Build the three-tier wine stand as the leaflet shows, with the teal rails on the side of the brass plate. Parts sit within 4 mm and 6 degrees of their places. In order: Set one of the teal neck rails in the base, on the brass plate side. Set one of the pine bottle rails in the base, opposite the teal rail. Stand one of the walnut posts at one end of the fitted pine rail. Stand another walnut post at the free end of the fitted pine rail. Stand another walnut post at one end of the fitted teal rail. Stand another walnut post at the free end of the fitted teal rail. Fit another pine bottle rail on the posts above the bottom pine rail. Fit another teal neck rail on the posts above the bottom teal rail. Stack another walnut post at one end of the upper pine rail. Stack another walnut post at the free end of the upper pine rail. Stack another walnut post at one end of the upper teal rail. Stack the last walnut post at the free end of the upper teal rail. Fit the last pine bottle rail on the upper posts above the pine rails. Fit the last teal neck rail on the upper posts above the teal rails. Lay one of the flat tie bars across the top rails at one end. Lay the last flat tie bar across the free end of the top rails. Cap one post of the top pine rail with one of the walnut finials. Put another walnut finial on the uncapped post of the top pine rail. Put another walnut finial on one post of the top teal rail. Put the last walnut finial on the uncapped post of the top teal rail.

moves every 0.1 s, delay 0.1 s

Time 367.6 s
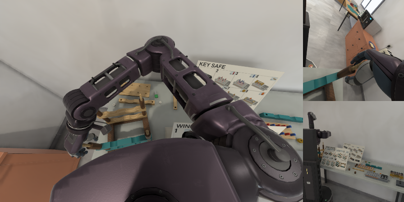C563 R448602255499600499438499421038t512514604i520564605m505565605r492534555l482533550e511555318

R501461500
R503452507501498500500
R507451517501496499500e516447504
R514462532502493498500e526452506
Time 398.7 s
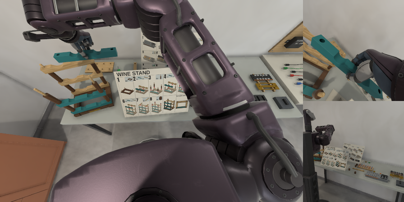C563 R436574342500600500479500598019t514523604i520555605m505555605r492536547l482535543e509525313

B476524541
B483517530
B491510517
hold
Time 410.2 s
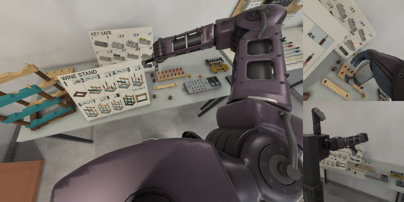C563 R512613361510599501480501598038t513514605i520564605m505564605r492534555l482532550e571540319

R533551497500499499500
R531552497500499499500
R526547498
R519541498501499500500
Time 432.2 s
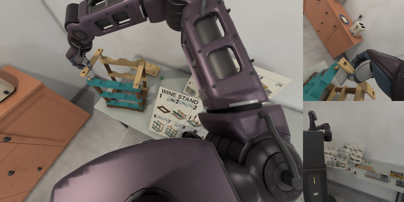C563 R435581330502599513401500515019t514523604i519555605m505555605r491536547l482535543e522522316

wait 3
R500505499501498498500
R500511499502496497500t500514496i500494499
R500512498
R500508499
R500506499
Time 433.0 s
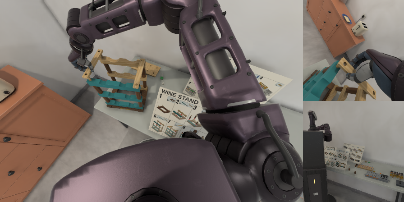C563 R435584330504599514401502512019t513523604i520555605m505555605r491536547l482535543e521524317

R500506499
R500506498
R500505499
R500503499
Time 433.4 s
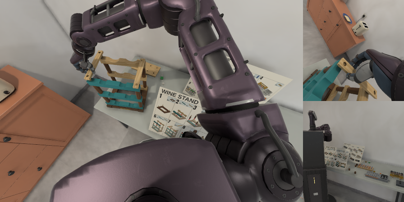C563 R435587330504599514401502512019t513523604i520555605m505555605r491536547l482535543e521525317

hold
hold
R499496499
R499493499501500500500
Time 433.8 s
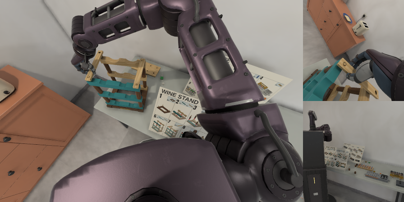C563 R435588330504599514401502512019t513523604i520555605m505555605r491536547l482535543e521525317

R499491499
R500491498
R500493498
R500495499e500495498
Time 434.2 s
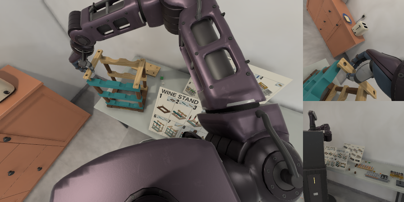C563 R435585330504599515401502512019t513523604i520555605m505555605r491536547l482535543e521524317

hold
hold
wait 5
R500500498499501501500
R500501498498502502500
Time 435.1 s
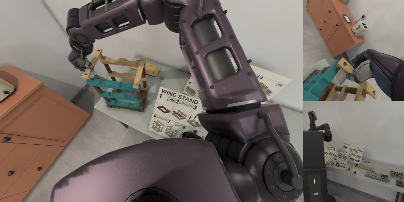C563 R435584330504599515401502512019t513523604i520555605m505555605r491536547l482535543e521523317

R500503499498502502500
R500504499
R500506499
R500506499
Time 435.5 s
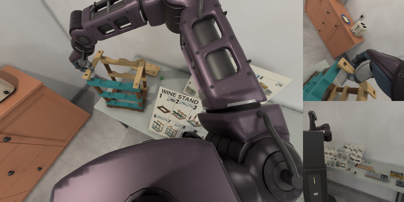C563 R435585330502599513401500514019t513523604i520555605m505555605r491536547l482535543e521524317

R499506499
R499505499
hold
R500501499
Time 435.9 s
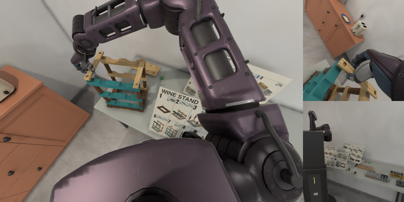C563 R435587330502599513401500514019t513523604i520555605m505555605r491536547l482535543e521525317

hold
hold
R500505499
R500509498
R500510498
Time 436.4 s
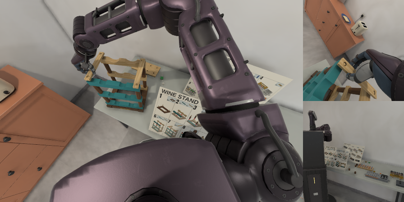C563 R435588330502599513401500514019t513523604i520555605m505555605r491536547l482535543e521525318

R499505499t500510497i499495498m500496498
Rt500503499i500498499m500498499
R500501499t500499500i500501500m500501500
Rt500497500i500504500m500503500
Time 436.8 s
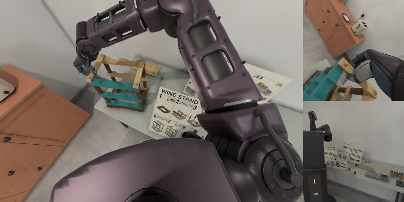C563 R435591330502599513401500514020t513522604i520555605m505555604r491536547l482535543e520526318

Rt500496500i500505500m500505500
Rt500492500i500508500m500509500r500500503l500499503
Rt500494500m500506500r500499503
Ri500503500r500498506l501498505
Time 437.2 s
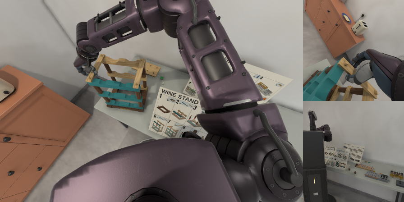C563 R435591330502599513401500514031t513518604i520561605m505561605r491536548l482535543e521527318

Rr500499504l500500503
Rl500500502
Rr500500502l500500501
Rl500500501
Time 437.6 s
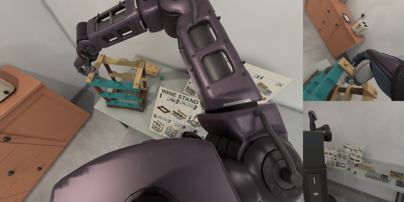C563 R435591330502599513401500514038t513514604i520564605m505564605r492534554l482533548e521527318

hold
Rr500500501l501500501
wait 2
R500492499m500500501
R502483500
R513477502499502501500e516486500
R527477504498505501500e527480500
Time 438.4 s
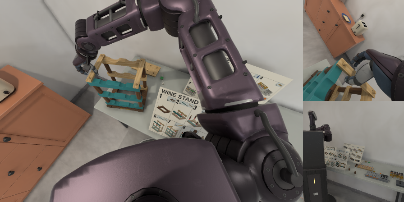C563 R435588330502599513401500514038t513514604i520564605m505564605r492534555l482533549e521525318

R541482508498507500500
R549486509498507500500
R553491510497507500500
R553494510497507500500e550495499
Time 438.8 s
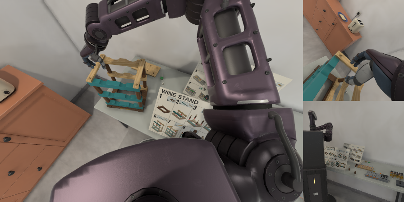C563 R449581333502599510402500521038t513514604i520564605m505564606r492534555l482533549e535519318

R548497509497506500500e545497497
R542498508498505500500e540497495
R532498506e530500496
R523499504499503499500e522500496
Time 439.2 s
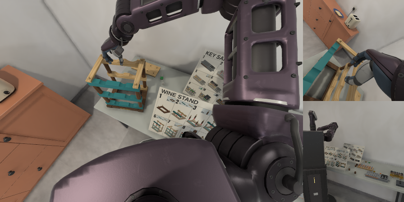C563 R467579337502600507404500529038t513514604i520564605m505564606r492534555l482533549e552517317

R511499501e511501498
hold
R499499499
R499499499
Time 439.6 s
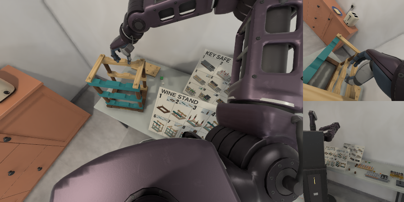C563 R474579338502600506405500532038t513514604i520564605m505564606r492534555l482533549e558518316

hold
B500500497
B499502489
B498504476
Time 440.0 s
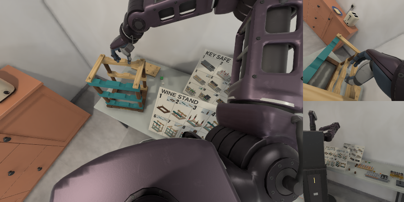C563 R474579338503600506405501532038t513514604i520564605m505564606r492534555l482533549e558518316

B497505463
B497507452
B496509441
B495510432
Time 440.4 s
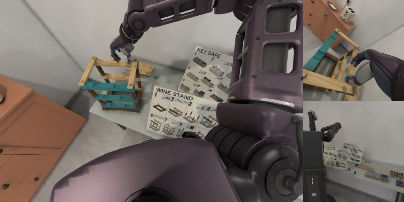C563 R474579338503600506405501532038t513514604i520564605m505564606r492534555l482533549e558518316

B495510427
B495511422
B494512419
B494512419
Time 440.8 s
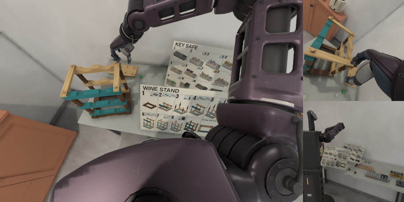C563 R474579338503600506405501532038t513514604i520564605m505564606r492534555l482533549e558518316

B495511423
B495510428
B495510434
B496509444
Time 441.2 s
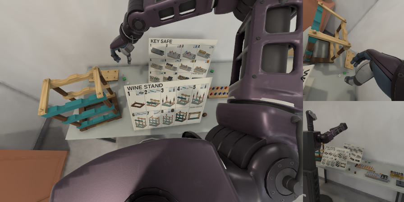C563 R474579338503600506405501532038t513514604i520564605m505564606r492534555l482533549e558518317

B497507453
B498504465
B498503477
hold
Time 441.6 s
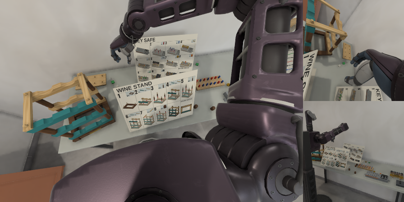C563 R474579338503600506405501532038t513514604i520564605m505564606r492534555l482533549e558518317

hold
hold
hold
hold
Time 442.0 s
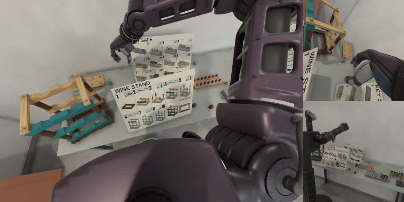C563 R474579338503600506405501532038t513514604i520564605m505564606r492534555l482533549e558518317

hold
R507504501500501500500
R517509504500502500500
R530515508500503500500
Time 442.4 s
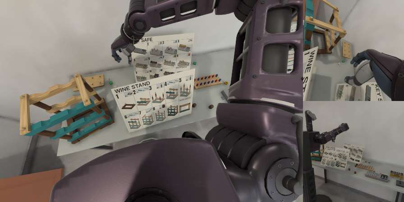C563 R476580339503600506405501532038t513514604i520564605m505564606r492534555l482533549e559518317

R539519511500504500500
R546522513500505500500e536514492
R549524513500505500500e537516490
R550524513500505500500e539517487
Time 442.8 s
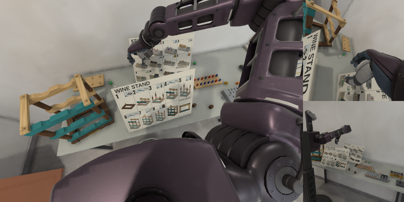C563 R491587344502600505407500538038t513514604i520564605m505564606r492534555l482533549e570523315

R551524513499505500500e538522486
R552524513499504500500e539528484
R552523513499504499500e537529482
R552522513500503500500e534526480
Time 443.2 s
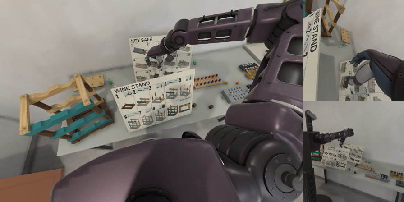C563 R510597349502600504410500543038t513514604i520564605m505564606r492534555l482533549e585531310

R553522512499503500500e530522479
R552521511499503500500e526518479
R553522511499503500500e522517480
R551522511499504500500e518516482
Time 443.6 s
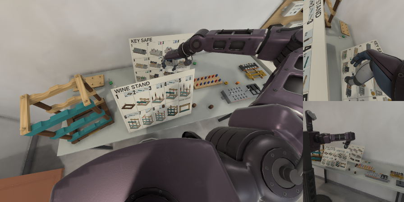C563 R531605354502600503412500547038t513514604i520564605m505564606r492534555l482533549e597540302

R551524512499504500500e515517485
R549527513499506500500e511516488
R548530513500507500500e508515493
R544534514500510500500
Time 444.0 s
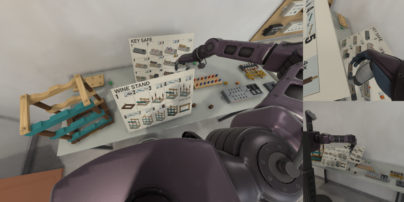C563 R550615359501600501415500552038t513514604i520564605m505564606r492534555l482533549e603546296

R541537515500512500500
R537541516499514500500
R533543516499514500500
R526541514500513500500
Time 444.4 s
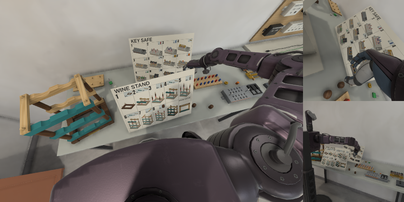C563 R566630365500600500424501565038t513514604i520564605m505564606r492534555l482533549e603553296

R519537511500511500500
R511530507501508500500
R505523503
R500514501
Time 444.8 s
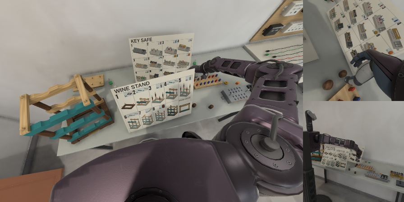C563 R573644369500600499433500574038t513514604i520564605m505564606r492534555l482533549e599562299

R499508500
hold
hold
hold
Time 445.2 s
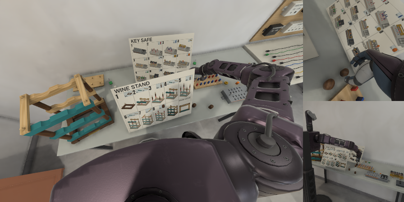C563 R574647370500600500434500575038t513514604i520564605m505564606r492534555l482533549e597566300

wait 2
R498506499
R498513500t500501500m500499499
R497518500t500506499i500498500m500497499
R498517500t500503500i500497500m500497500
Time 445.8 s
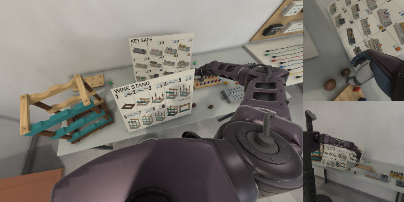C563 R573650370500600500434500575037t513514604i520564605m505564605r492534555l482533549e596568300

R498515499t500505500m500497500
R499513499i500496500m500497500
R499509499t500509500i500490500m500495500
R500505499t500503500i500496500
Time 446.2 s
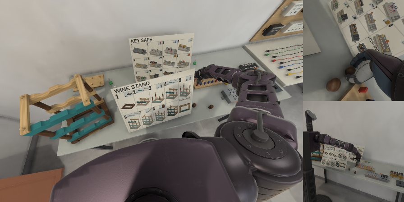C563 R573656370500600500433500575027t513520604i520560605m505560605r492534555l482533549e593573301

R499502499t500503500i500495500m500496500
Rt500498500i500497500m500495500
Rt500502500i500499500m500499500
Rt501510498i499497499m500497499r500500499l500500499
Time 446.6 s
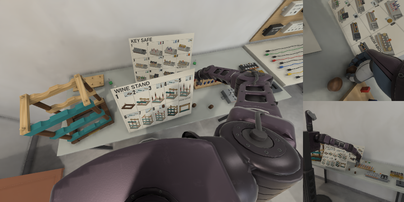C563 R573658370500600500434500575019t513522604i520553605m505555605r492534555l482533549e592574301

Rt501518494i499494497m500495497r500500497l500500498
Rt501518494i499492498m500493497
Rt501517494i499491497m500490496l500500498
Rt501515495i498490497r500500498l501500498
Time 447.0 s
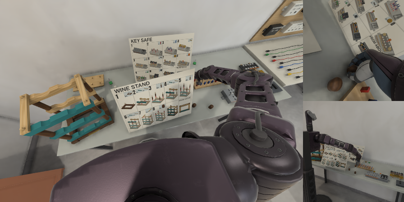C563 R573658370500600500434500575015t513527604i520553605m505555605r492534553l482533548e592574301

Ri498491497r500500498
Rr500500498l500500498
hold
R499495499t501516494r500500498l500500498
R499489499
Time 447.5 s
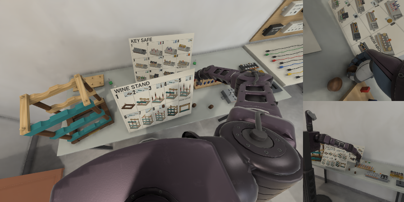C563 R573658370500600500434500575015t513526604i520553605m505555605r492534550l482533545e592574301

R496480501
R489472503500498500500r500501498l500501499
R476467507500494500500
R462467512500491500500
